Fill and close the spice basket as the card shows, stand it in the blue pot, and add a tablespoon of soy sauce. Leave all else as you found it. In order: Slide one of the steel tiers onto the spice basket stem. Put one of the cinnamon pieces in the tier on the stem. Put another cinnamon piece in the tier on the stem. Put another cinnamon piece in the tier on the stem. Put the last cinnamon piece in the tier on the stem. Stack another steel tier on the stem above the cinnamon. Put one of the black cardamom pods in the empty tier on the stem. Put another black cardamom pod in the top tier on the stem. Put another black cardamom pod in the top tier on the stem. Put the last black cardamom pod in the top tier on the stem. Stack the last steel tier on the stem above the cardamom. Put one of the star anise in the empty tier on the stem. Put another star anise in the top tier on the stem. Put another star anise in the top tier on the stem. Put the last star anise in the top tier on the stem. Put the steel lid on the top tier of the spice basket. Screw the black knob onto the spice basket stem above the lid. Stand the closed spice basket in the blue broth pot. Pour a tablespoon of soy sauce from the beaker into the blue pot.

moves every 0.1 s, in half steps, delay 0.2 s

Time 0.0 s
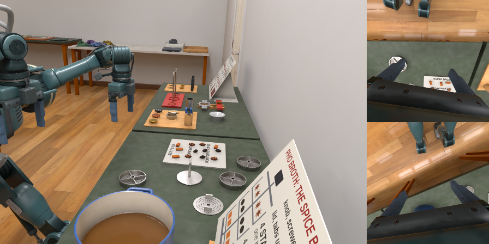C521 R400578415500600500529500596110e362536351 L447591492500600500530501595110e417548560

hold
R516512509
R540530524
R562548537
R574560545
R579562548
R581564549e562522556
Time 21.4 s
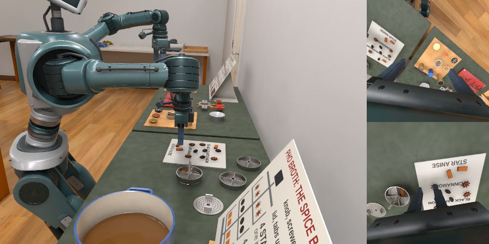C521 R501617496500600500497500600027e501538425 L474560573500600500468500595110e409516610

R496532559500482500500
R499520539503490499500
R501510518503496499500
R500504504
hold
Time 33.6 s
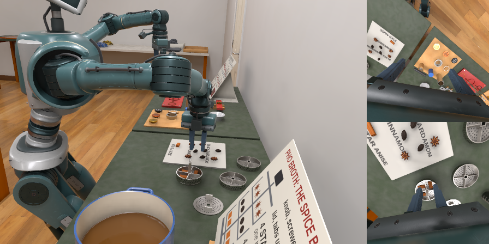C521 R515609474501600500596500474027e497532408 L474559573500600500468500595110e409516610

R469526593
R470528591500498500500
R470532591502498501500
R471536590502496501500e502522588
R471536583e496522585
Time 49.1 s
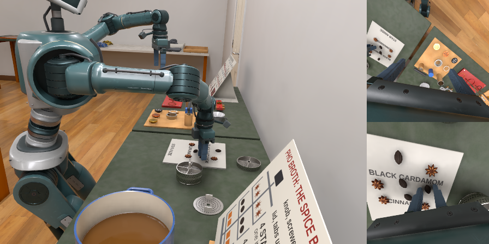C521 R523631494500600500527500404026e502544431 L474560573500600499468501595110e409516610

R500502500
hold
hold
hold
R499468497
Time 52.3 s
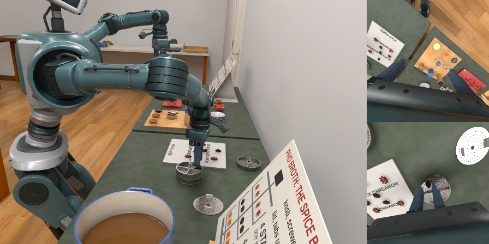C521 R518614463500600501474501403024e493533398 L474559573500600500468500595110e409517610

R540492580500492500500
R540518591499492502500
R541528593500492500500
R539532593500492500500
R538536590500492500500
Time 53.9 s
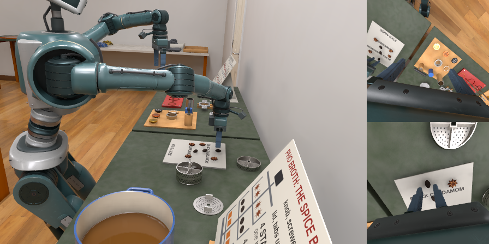C521 R540624510500600500488500401026e499547451 L474560573500600499468501595110e409516610

R505532498500486500500
R503534499499490502500
R502526501500496500500
R499514502
hold
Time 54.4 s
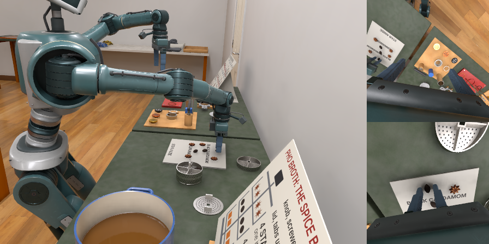C521 R541630510500600500495500400026e498552454 L474560573500600499468501595110e409516610

hold
R500500500500500500483
hold
hold
R500502500
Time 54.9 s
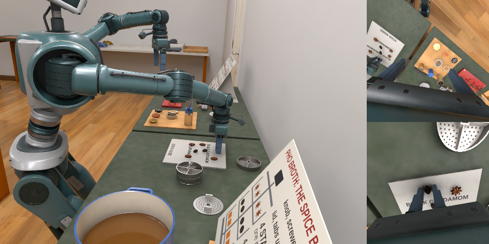C521 R541631510500600500495500400014e498552453 L474560573500600499468501595110e409516610

hold
hold
R497468497
R491436490
R474422469502506501500
R452432445502510501500
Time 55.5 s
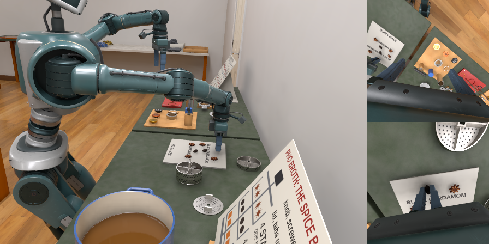C521 R540624509501600500495500400013e500547450 L474560573500600499468501595110e409516610

R439444428500510500500
R432454425499510502500e497442401
R429462422499512502500
R428470419499512502500
R427480417499512502500
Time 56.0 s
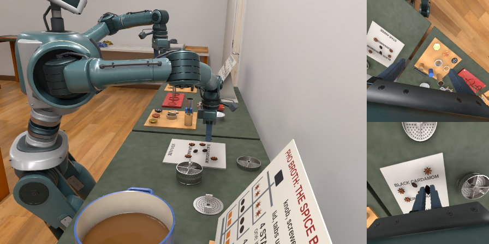C521 R524610491501600501486501401013e500531424 L474560573500600499468501595110e409516610

R427490417499512502500
R429506417497512501500
R437524423497512501500
R466548447e484514456
R497564472e499522491
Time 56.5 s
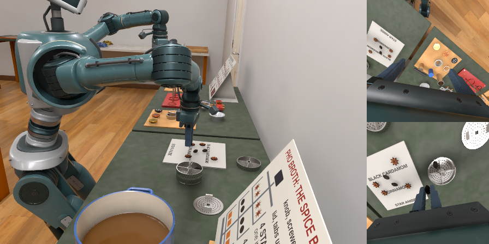C521 R505609469500600500475500403013e493529400 L474560573500600499468501595110e409516610

R511562489
R510548496
R505526498
hold
hold
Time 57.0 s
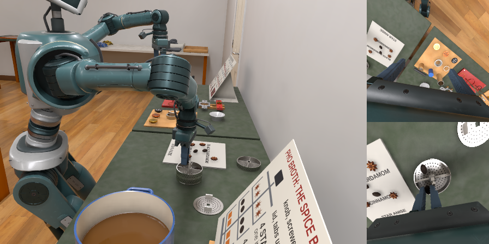C521 R505623466499600500474500403013e494534400 L474559573500600499468501595110e409517610

hold
hold
R502500501500502500510
R502500501500502500509
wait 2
R496484500
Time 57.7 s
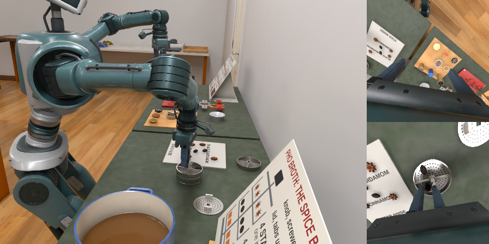C521 R506623466500600500473500404022e494534400 L474560573500600499468501595110e409517610

R490458504
R489436515500492500504
R493430532500478500500
R503448554500462500500
R516478570500448500500e523486564
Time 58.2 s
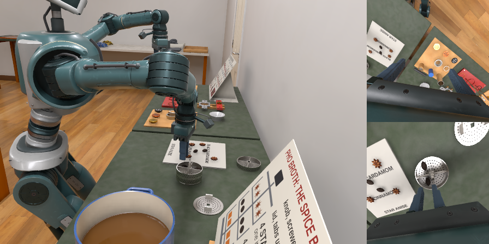C521 R504613468500600500478500403026e493529400 L474559573500600500468501595110e409517610

R526506576500442500500e527500579
R529520580500440500500
R529530580502438501500
R527540579502438501500
R528546577500440500500
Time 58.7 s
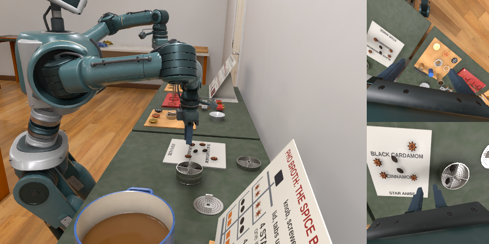C521 R509611487500600500527500404026e500531420 L474559573500600500468500595110e409516610

R526550572500442500500
R522546560502452501500
R517536542503466499500
R510520524501480498500
R503508508
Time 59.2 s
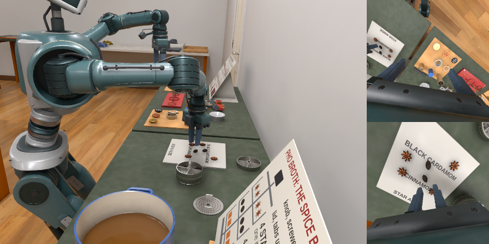C521 R516621504499600500568501427026e502540436 L474560573500600500468500595110e409516610

R502502501
hold
hold
hold
R502512496500512500500
R501526494500524500500
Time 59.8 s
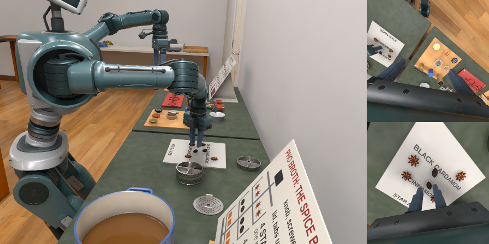C521 R517624507500600500574500433026e501542440 L474560573500600499468501595110e409516610

R500534496500520500500
R501530498501510498500
R500518500
hold
hold
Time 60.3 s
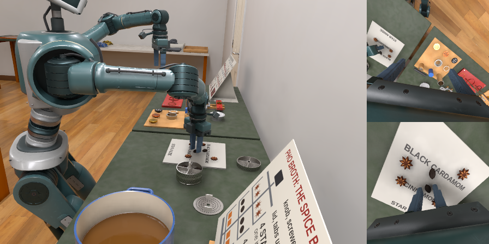C521 R517631507500600500565500424026e501545440 L474560573500600499468501595110e409516610

R500500500500500500484
hold
hold
hold
hold
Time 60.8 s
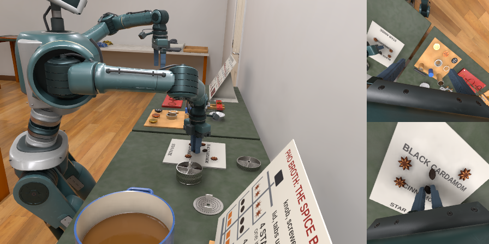C521 R517631507500600501565500424013e501546440 L474560573500600499468501595110e409516610

hold
R499470497500502500500
R498440490500506500500
R488428467500520500500
R478432440499534502500e498444434
R473442421499546502500
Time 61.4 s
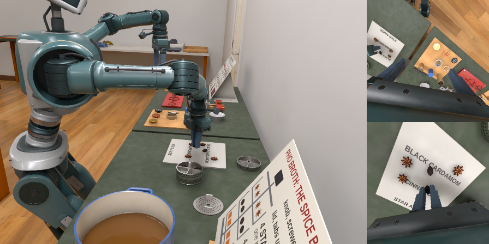C521 R516621503501600501560500420013e502539435 L474560573500600499468501595110e409516610

R470452413500550500500
R467462408498554499500
R466470405497556501500
R467480403499556502500
R465490403499556502500
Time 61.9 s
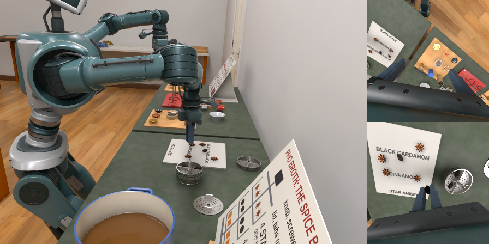C521 R508609480501600500517500401013e497528411 L474560573500600499468501595110e409517610

R470512407499554502500e461504414
R479532417498546499500e465512433
R494552447498528499500e484520467
R508560477
R514554493499502502500e508532506
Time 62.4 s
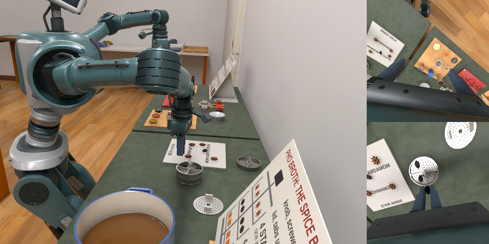C521 R501614459500600500475500403013e489530391 L474560573500600499468501595110e409517610

R512540498e505536498
R505522498
R501508498
hold
hold
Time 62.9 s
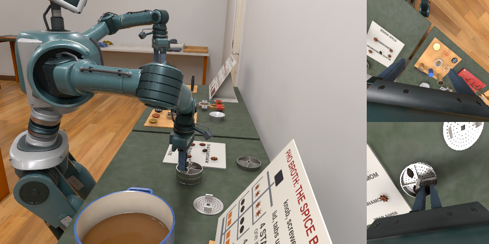C521 R503623458500600500474500404013e490537391 L474560573500600500468500595110e409516610

hold
R499500502501500498500
R501500503501500498510
R499500502500500500509
hold
hold
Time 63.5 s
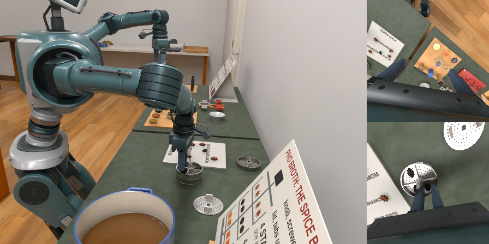C521 R503623458500600500474500404022e490537391 L474560573500600499468501595110e409516610

R500496500
R495470502
R489444506500500500504
R494434524500492500500
R505440544500482500500
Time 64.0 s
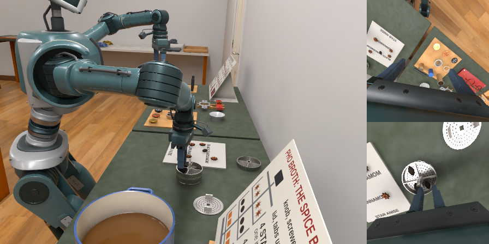C521 R502616459500600500474500403024e489535390 L474560573500600499468501595110e409516610

R524470562500474500500
R537500572499468502500
R541518578499464502500e536502583
R543522579500464500500
R543524579501464498500
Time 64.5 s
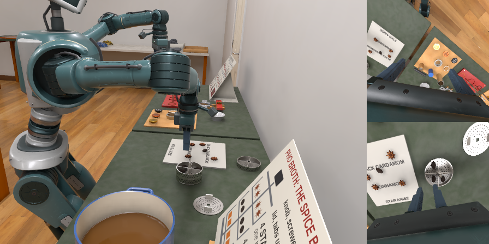C521 R509610475500600500498500400026e496532405 L474560573500600500468500595110e409516610

R543526579503464499500
R541530576500466500500
R541534576500466500500
R540536576501466498500
R538534568503468499500
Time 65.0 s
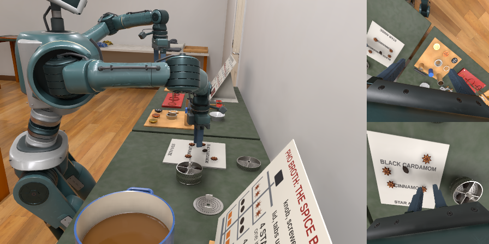C521 R520618496500600499531500405026e501538428 L474559573500600500468500595110e409516610

R531528555500474500500
R522518535500484500500
R512508518501492498500
hold
hold
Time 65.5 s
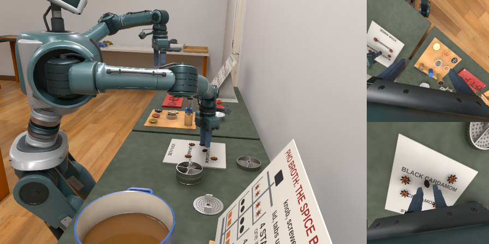C521 R527624509500600500550500413026e501545443 L474560573500600500468500595110e409516610

hold
R500500500
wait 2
R500516500500502500500
R500532500
R497536501500504500500
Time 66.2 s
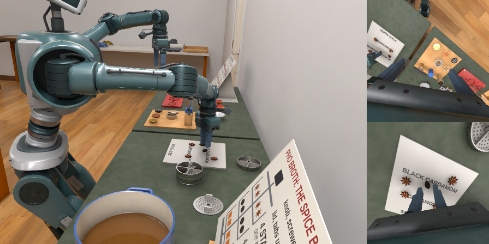C521 R527625509501600500549500413026e501546443 L474559573500600499468501595110e409516610

R497526501
R500514500
hold
hold
R500500500500500500484
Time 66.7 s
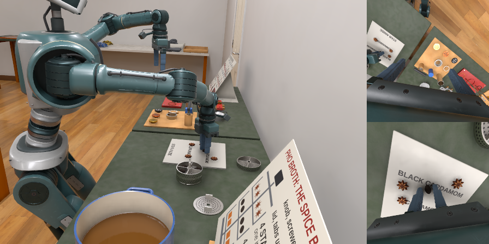C521 R527631509501600500548500412026e501549444 L474560573500600499468501595110e409516610

hold
R500502500
hold
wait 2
R500472496
R498444488500504500500
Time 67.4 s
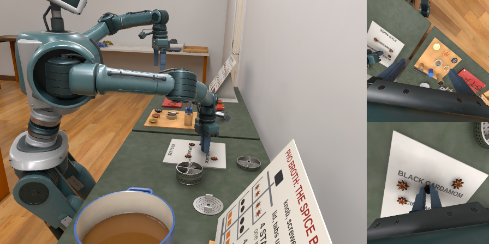C521 R527631509501600500548500412013e501549444 L474559573500600499468501595110e409516610

R497430466502516501500
R490434441500524500500
R487442423500530500500e499450415
R484454415500534500500e494458413
R484464410499536502500e487466412
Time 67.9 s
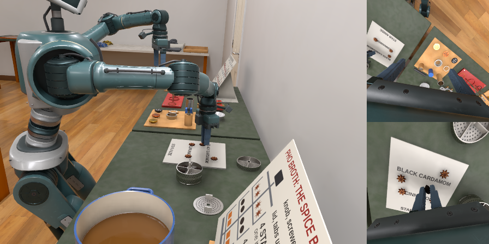C521 R525616500501600500536500407013e502538430 L474560573500600499468501595110e409516610

R484472410499536502500
R486478411499536502500
R486482411500536500500
R483490412500534500500
R482498414499534502500
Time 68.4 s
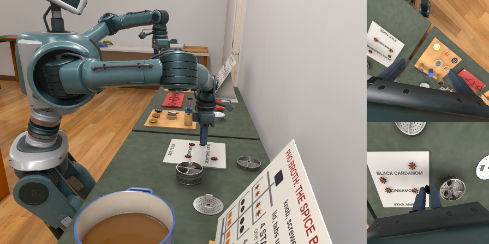C521 R521608476500600501503501400013e496532406 L474560573500600499468501595110e409517610

R482516420497532501500
R480534430498528499500
R480552459500518500500
R484560487e501516498
R487554501
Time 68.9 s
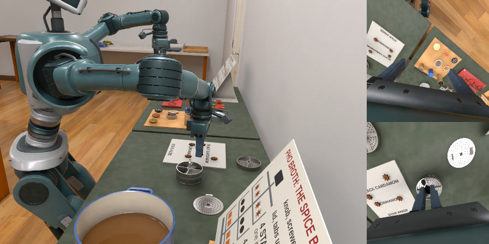C521 R516612456501600501475501403013e488535389 L474559573500600499468501595110e409517610

R490540504
R495522502
hold
hold
hold
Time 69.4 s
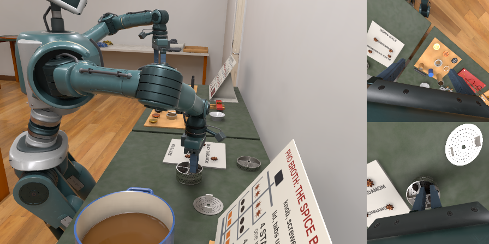C521 R513623455500600501473501404013e490537391 L474559573500600500468501595110e409517610

hold
hold
R502498501498500499509
hold
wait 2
R500496500
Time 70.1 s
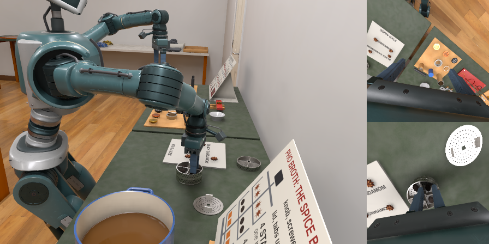C521 R513622456500600500474500404022e490537391 L474560573500600499468501595110e409517610

R507472499
R516444498502502501540
R528428505501516503540
R541430515503532503540
R551452528504546506540
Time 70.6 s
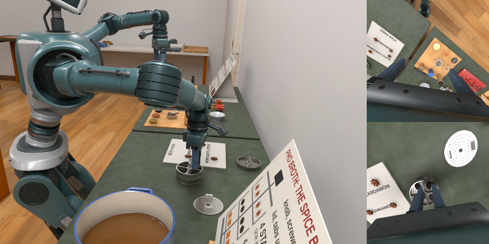C521 R516614455500600501472501404028e489534390 L474560573500600499468501595110e409517610

R554476536504556506540e523490542
R555492539506562507540e526494550
R556498541506562507540
R556502541507562505540
R558506542507562503500
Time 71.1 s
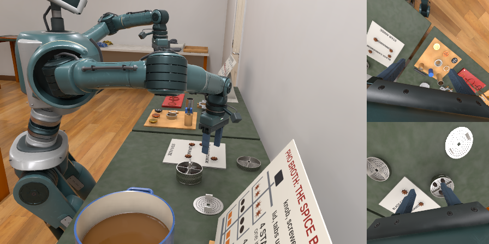C521 R530605464496600505430501428073e494532401 L474560573500600500468500595110e409516610

R557514539507562503500
R557520539507562503500
R559526540508562501500
R559530540507562499500
R559536540507562499500
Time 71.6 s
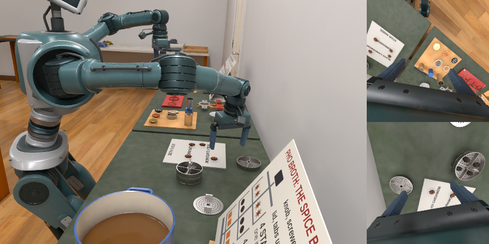C521 R546608475497599514402500479108e499536415 L474560573500600500468500595110e409516610

R559542540508562497500
R559546540508562497500
R556546537508558497500
R545538528506546496500
R531526520503532497500
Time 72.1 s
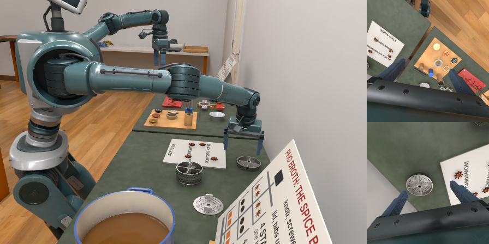C521 R562619486508598520407500536108e502546431 L474559573500600500468500595110e409516610

R518512510503516499500
hold
hold
hold
R500500500
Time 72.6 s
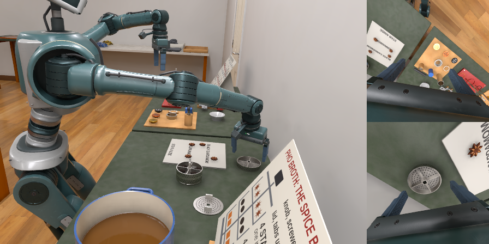C521 R568623490513597521416500554108e501550437 L474560573500600500468501595110e409516610

hold
hold
R501518492500502500500
R502536486
R502542490
R501532498
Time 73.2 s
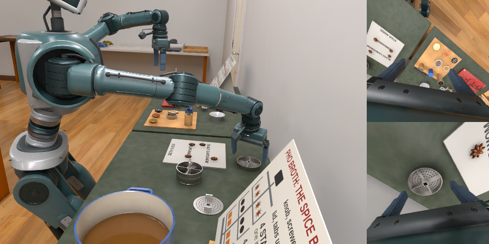C521 R568627488513597521416500554108e501552437 L474560573500600499468501595110e409516610

R500518500
hold
R500500500
R500500500500500500473
hold
hold
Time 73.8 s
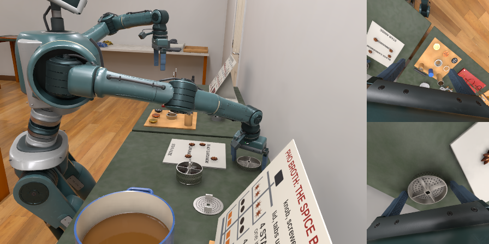C521 R568632488513597521416500554108e501555439 L474560573500600499468501595110e409516610

hold
hold
hold
hold
R500500500500500500493
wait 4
R500470500
R496442498500496500500
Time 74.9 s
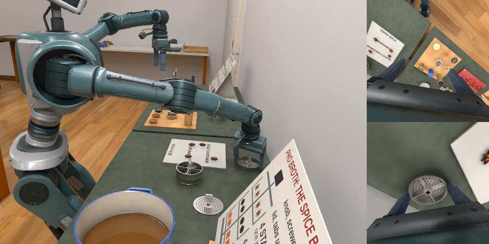C521 R568632488513597521416500554088e501555439 L474560573500600499468501595110e409516610

R478426491501478498500
R453432482500460500500
R437444473500448500500e495448420 Le500500500
R428460469500442500500e490460422
R423472467500438500500
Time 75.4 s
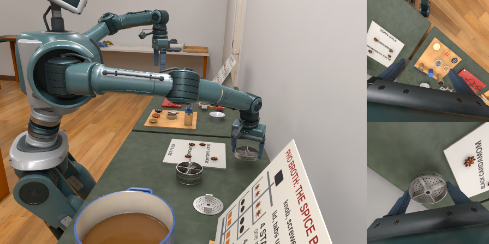C521 R561617485510597523407501537088e501542423 L474560573500600499468501595110e409516610

R423478467499436502500
R423480467501436503500
R423484465501436503500
R423488465499438502500
R423494465499438502500
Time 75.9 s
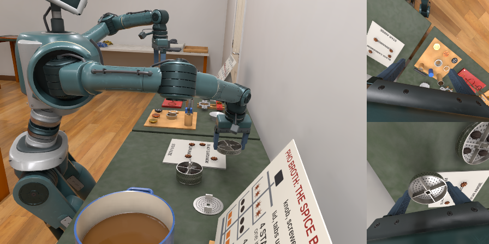C521 R541610476496597525402501481088e497537405 L474559573500600499468501595110e409517610

R423498465500438500500
R426500464500438500500
R426502464499438502500
R430506466499440502500e485496474
R445506472499454502500
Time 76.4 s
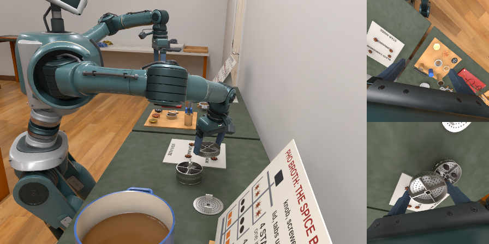C521 R520609466484597518429501430088e491537394 L474560573500600499468501595110e409517610

R460504481500468500500
R480502491500482500500
R493500497
hold
R500500500
